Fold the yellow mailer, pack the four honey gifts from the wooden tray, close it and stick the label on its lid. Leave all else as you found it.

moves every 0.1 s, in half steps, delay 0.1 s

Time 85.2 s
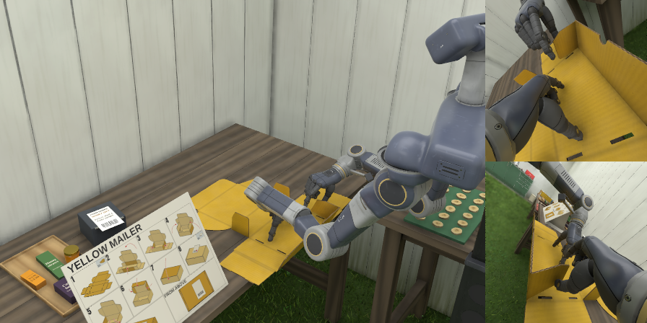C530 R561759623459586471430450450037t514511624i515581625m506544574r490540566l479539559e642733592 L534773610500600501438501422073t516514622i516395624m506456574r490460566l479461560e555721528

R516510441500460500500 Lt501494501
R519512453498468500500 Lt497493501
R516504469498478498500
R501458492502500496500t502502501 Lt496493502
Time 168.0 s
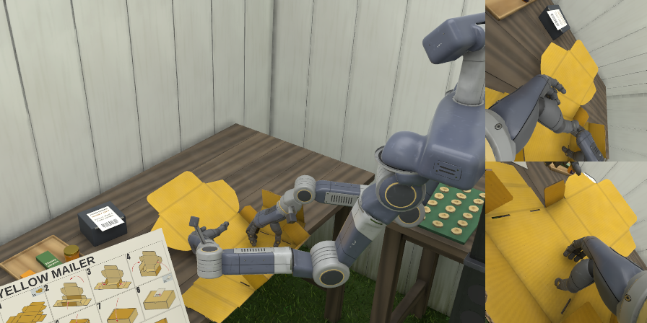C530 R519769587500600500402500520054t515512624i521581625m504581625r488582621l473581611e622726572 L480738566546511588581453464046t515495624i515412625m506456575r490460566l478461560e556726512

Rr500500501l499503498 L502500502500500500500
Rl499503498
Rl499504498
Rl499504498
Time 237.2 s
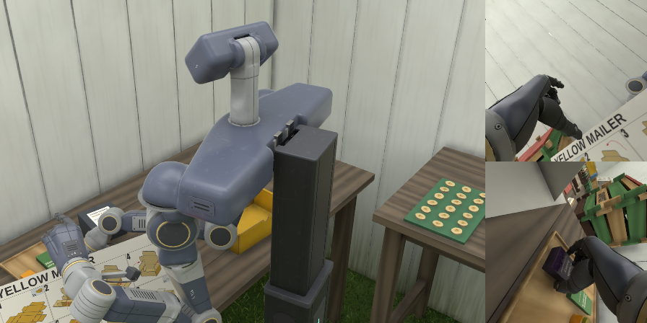C530 R379769537468593520437495422040t515508624i515583625m506544574r490540566l478539560e487728550 L400690487446554565518583447072t515512623i515394623m506456575r490460566l479461560e474734472

Rt500504500i500495500
Rt500504500i500495500
Rt500499500i500500501
Rt500504500i500496500
Rt501509499i501491499m500500497r500500497l501500498
Rt501513499i501487498
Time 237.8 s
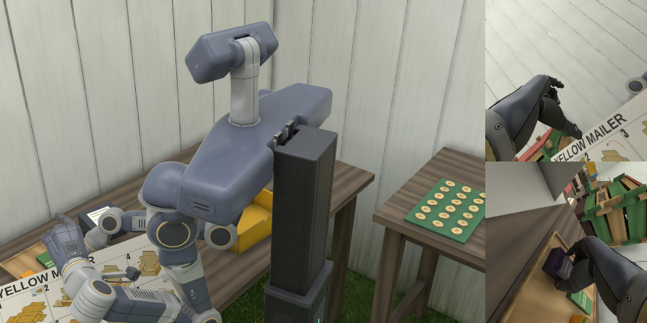C530 R379769537468593520437495422036t515511625i515580626m506544574r490540566l478539560e487728550 L400690487446554565518583447072t515512623i515394623m506456575r490460566l479461560e474734472

R502496500m500500497r500500497l501500497
R502480500t500514499i501486498m500500497r500500497
R504458502m500500497r500500497l500500498
R510422507m500500497r500500497l500500498
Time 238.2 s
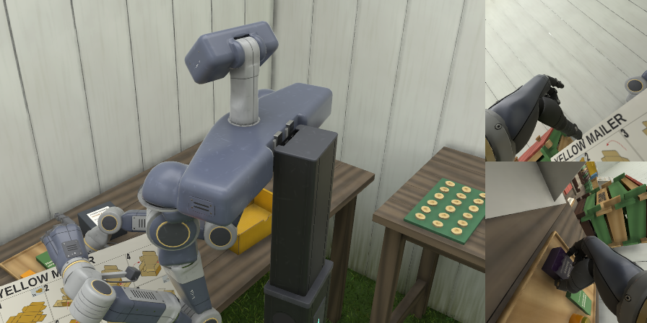C530 R380768537468593520437495422034t515512624i515578625m506544570r490540562l479539556e486728550 L400690487446554565518583447072t515512623i515394623m506456575r490460566l479461560e474734472

R521398515e494496494
R551418541m500500497r500501497l500501498e518508503
R584456565
R599482578t501514498m500500497r500501498l500501498
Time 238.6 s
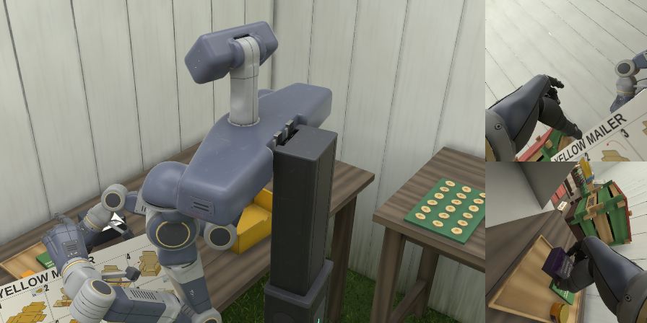C530 R385750542467592520437495422033t515512625i515578625m506544567r490540559l479540554e488728550 L400690487447554565518583447072t515512623i515394623m506456575r490460566l479461560e474734472

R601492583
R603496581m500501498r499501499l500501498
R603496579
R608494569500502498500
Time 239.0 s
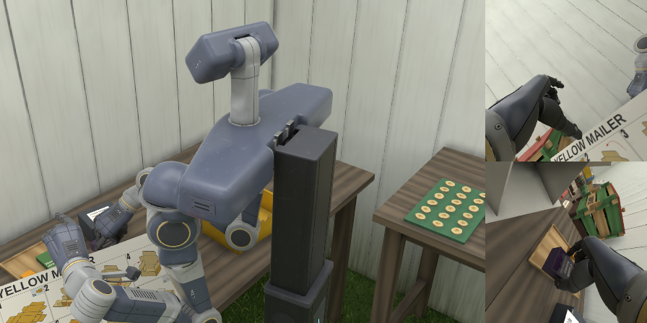C530 R403748557467592520437494422033t515512624i515578625m506544564r490541557l478541552e504733556 L400689488447554565518583447072t515512623i515394623m506456575r490460566l479461560e474734472

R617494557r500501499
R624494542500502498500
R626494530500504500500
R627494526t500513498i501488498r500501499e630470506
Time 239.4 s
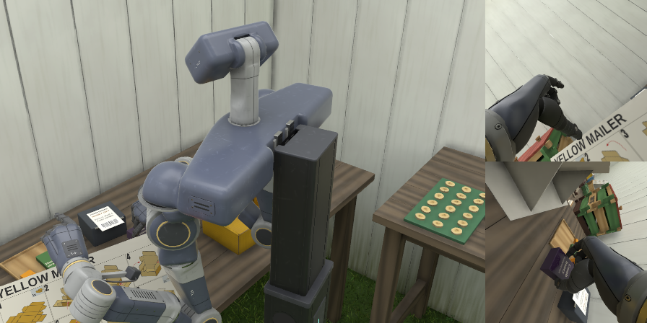C530 R427746571468592520436495423034t515512624i515578625m506545563r490542556l478542551e525734560 L400690488447554565518583447072t515512623i515394623m506456575r490460566l479461560e474734472

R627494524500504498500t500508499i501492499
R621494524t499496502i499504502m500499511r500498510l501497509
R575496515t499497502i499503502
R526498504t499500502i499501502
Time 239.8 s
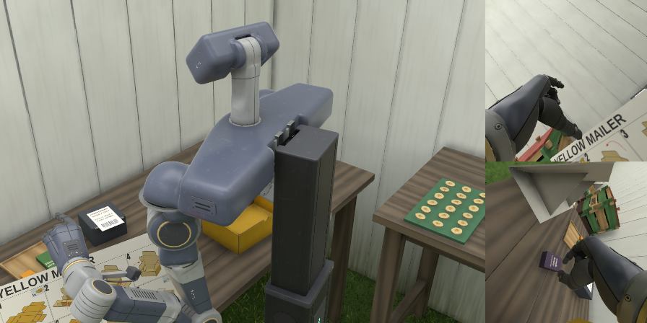C530 R458745577468592521434495425009t516529623i516561624m506544566r490542558l478540553e553724558 L400689488446554565518583447072t515512623i515394623m506456575r490460566l479461560e474734472

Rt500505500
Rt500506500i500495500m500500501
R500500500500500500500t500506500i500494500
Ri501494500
